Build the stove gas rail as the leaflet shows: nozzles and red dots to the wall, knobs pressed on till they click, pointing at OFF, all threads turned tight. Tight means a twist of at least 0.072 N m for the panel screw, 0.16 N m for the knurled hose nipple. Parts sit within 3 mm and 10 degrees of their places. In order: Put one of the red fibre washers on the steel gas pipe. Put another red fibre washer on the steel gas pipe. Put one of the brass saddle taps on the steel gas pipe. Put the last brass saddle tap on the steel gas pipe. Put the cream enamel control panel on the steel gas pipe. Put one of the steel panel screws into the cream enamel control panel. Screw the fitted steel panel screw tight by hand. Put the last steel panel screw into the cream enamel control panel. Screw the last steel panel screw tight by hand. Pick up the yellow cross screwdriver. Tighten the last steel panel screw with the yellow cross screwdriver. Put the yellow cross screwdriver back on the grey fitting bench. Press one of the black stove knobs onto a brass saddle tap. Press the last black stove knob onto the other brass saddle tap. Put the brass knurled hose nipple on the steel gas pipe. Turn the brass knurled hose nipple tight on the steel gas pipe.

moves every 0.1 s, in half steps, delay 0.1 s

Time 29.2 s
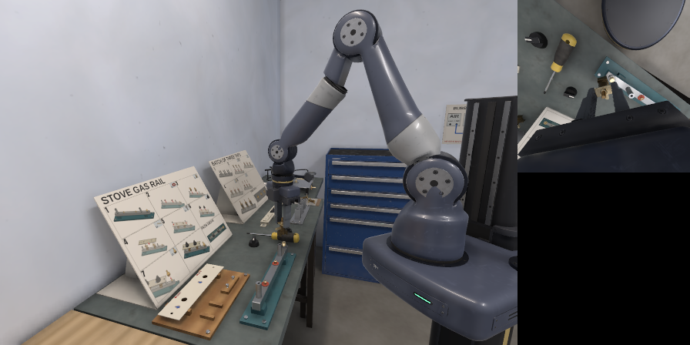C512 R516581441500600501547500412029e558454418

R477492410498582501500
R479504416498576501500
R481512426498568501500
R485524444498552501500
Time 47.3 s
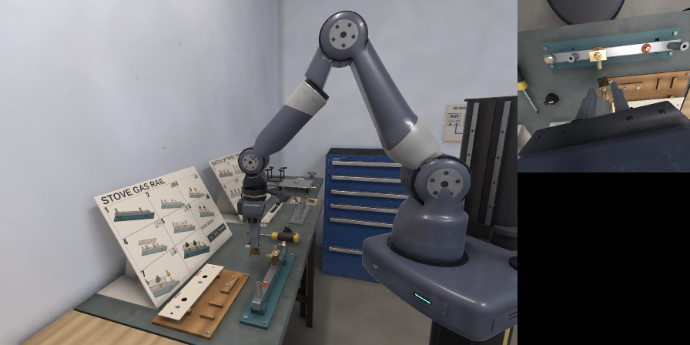C512 R496585416500600500485500401029e546458405

R522498411498518501500
R519500425498516501500
R514506446497512499500
R507508467497508499500
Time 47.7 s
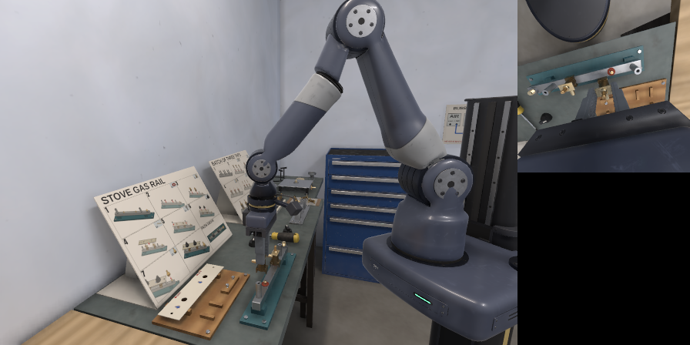C512 R501585396500600501471500404029e548456395

R505506485
hold
hold
hold
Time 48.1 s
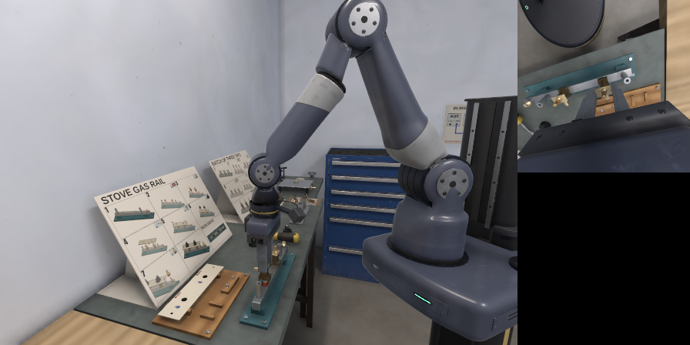C512 R502587392500600499468500405029e547456393

R500498500
hold
R499500503
hold
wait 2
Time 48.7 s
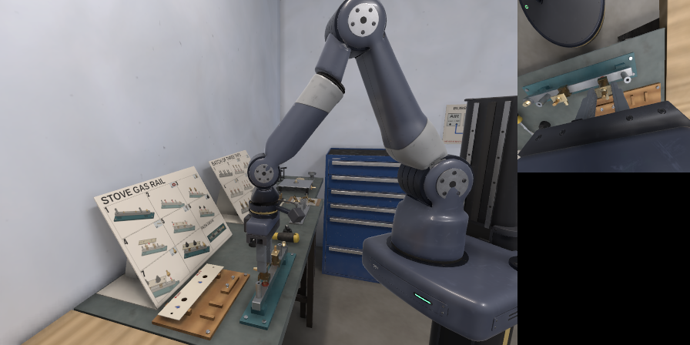C512 R501587392500600499468500405029e547457393

R503502501
R503508501
R503514501
R500518500
R500516500501498502500
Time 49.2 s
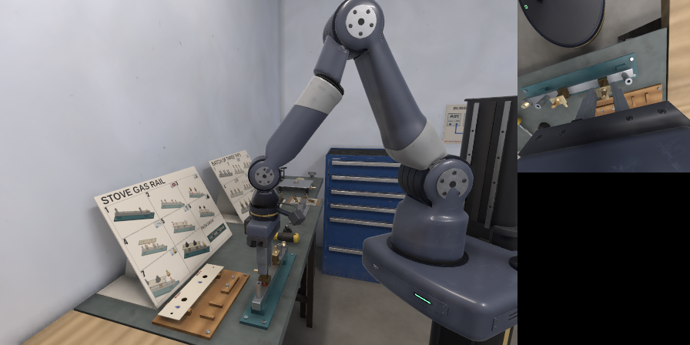C512 R502589392500600499468500405029e546458394

R500512500
hold
hold
R500502500500500500512
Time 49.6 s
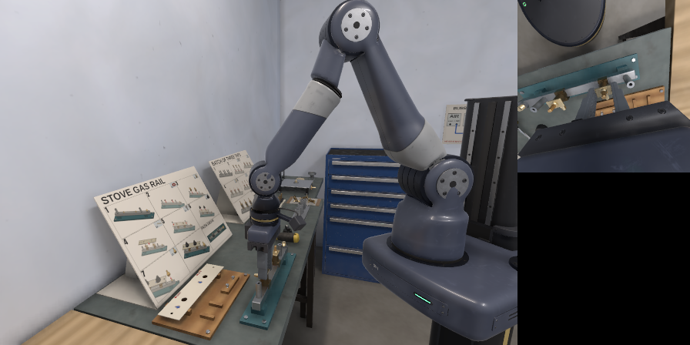C512 R502591392500600500469500405029e544459393

hold
hold
hold
hold
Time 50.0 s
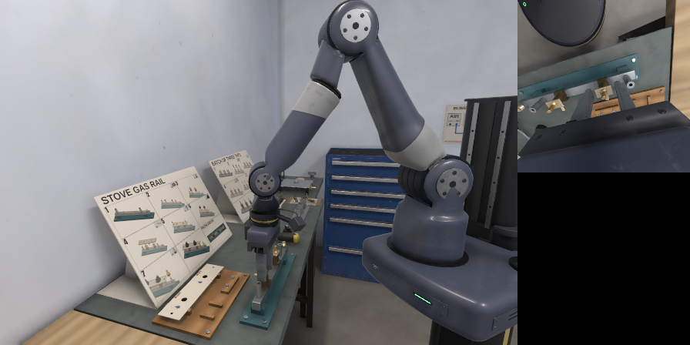C512 R501591392500600500469500405041e544459393

hold
R501488502500500500529
R500476500
R494476502500494500500
R486484503500484500500
R462492506500462500500
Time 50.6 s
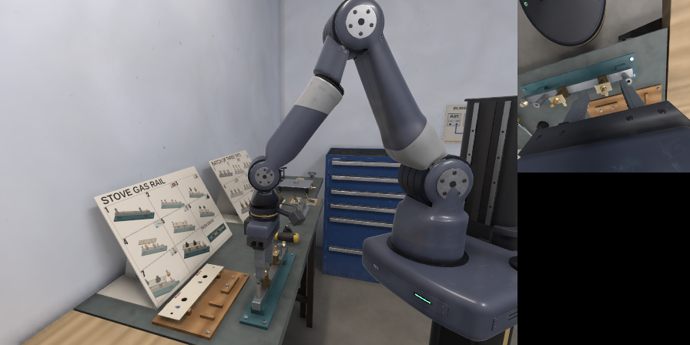C512 R501588392500600500471500404063e546457393

R437496508500436500500
R419500513500416500500
R405502514500402500500
R399510514502396499500
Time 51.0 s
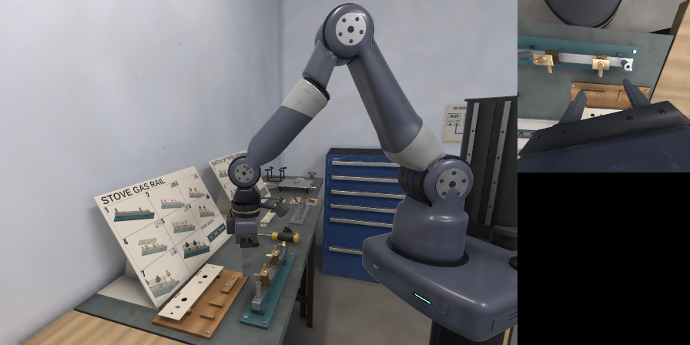C512 R488587394500600500514500401070e541461394

R401522515503398501500
R407538513501404502500
R417550512501412502500
R441542509501438502500
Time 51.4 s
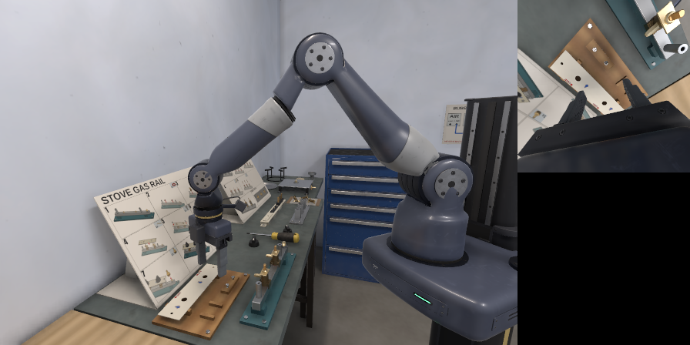C512 R466592397501600500579499439070e527474396

R466526506501464502500
R484512504499482503500
hold
hold
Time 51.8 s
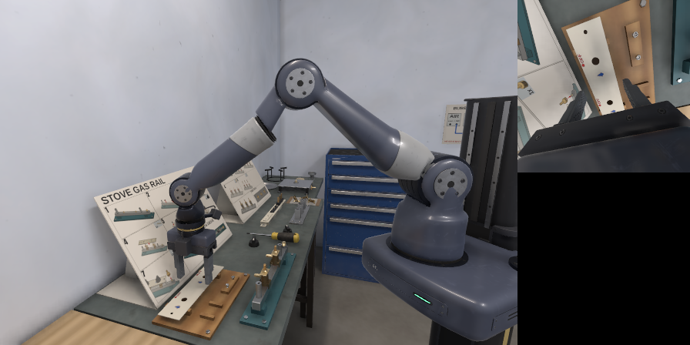C512 R457599399500600500595500468070e520483397

hold
R502498499
hold
R502500499
R502506499
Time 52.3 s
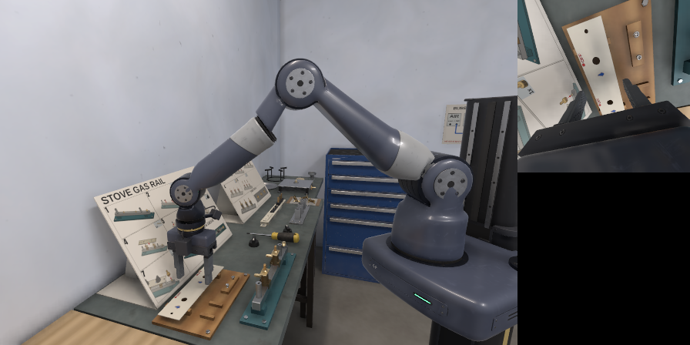C512 R457599399500600500595500468070e520483397

R502516499
R503526501
R503526501
R503520501
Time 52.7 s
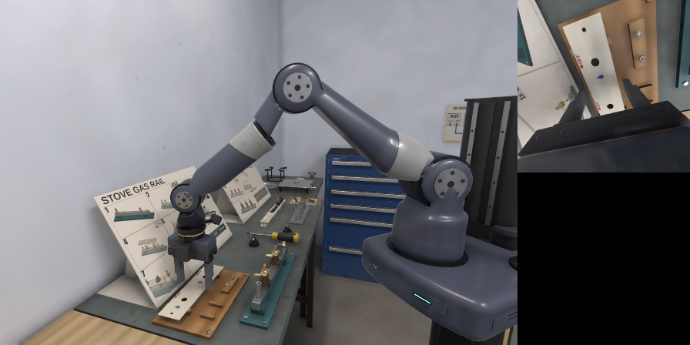C512 R457603399500600500595500468070e519485397

R500510500
hold
hold
R503498501500500500494
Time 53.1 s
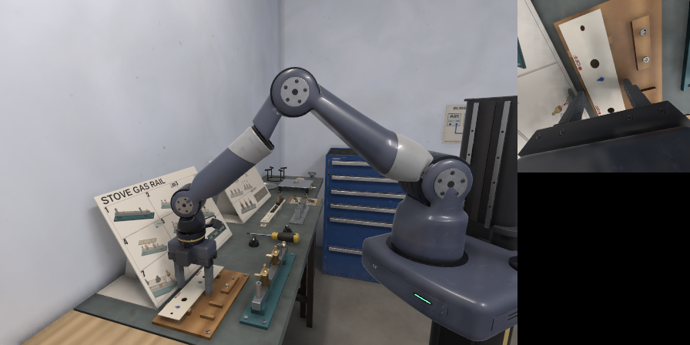C512 R457605399500600500595500468070e518487397

hold
R503498501500500500494
R502498499500500500494
R502500499500500500494
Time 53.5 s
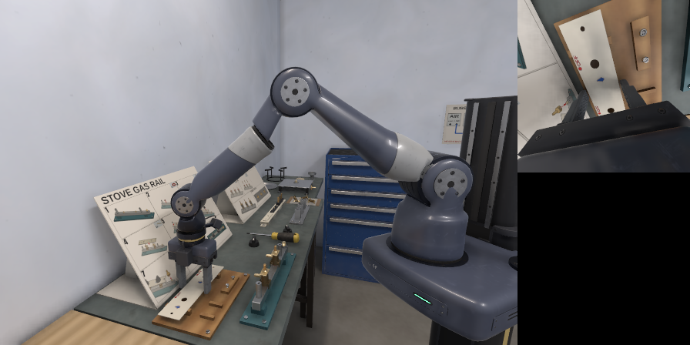C512 R457605399500600500595500468058e518487397

R502500499500500500494
R503498501500500500494
hold
R503498501500500500494
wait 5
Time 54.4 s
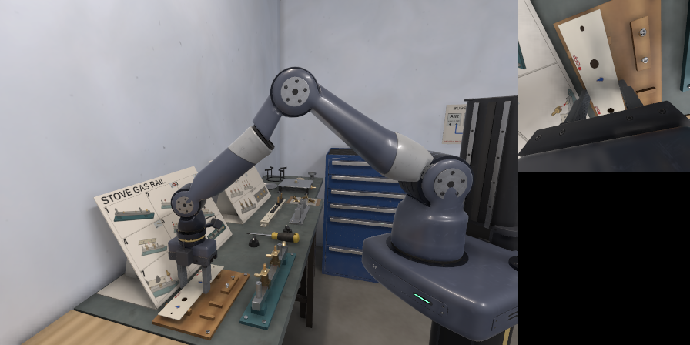C512 R457605399500600500595500468056e518487397

hold
R503490501
R504478500
R513460501
R525442504
R544432505
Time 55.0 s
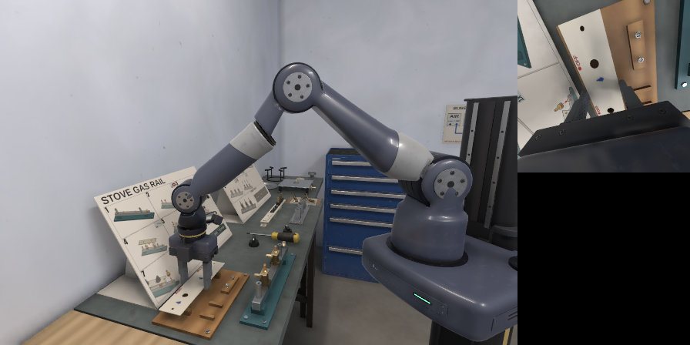C512 R458601399500600500595500468056e520484397

R562432507
R576438508
R584448509
R589466510
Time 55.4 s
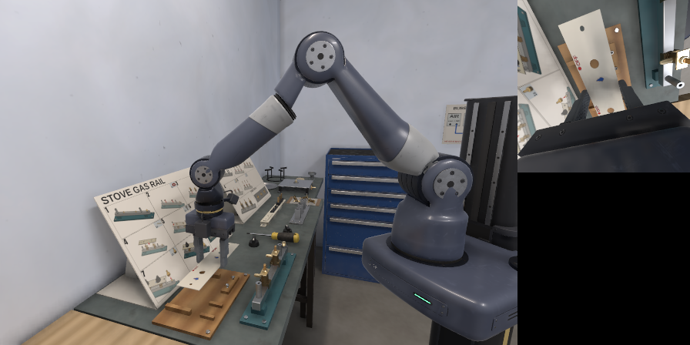C512 R471587400499600500595500468056e532469397

R589482510
R589492510
R587496510
R578500509
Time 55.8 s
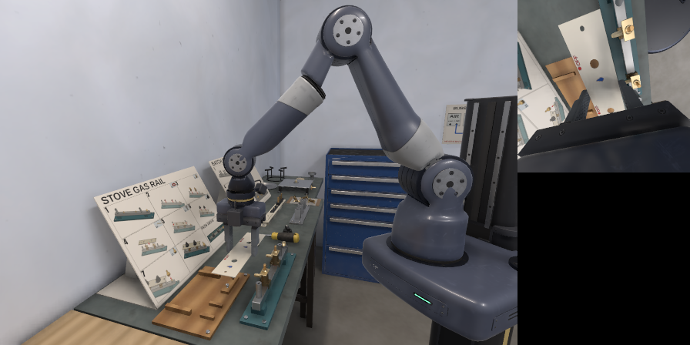C512 R490582402500600500595500468056e544459398

R565502508
R544504505
R527506503
R513504501
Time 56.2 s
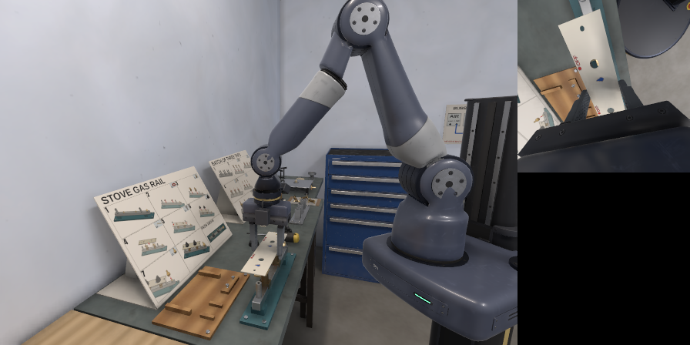C512 R504583403500600500595500468056e551454399

hold
hold
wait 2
R500500500
hold
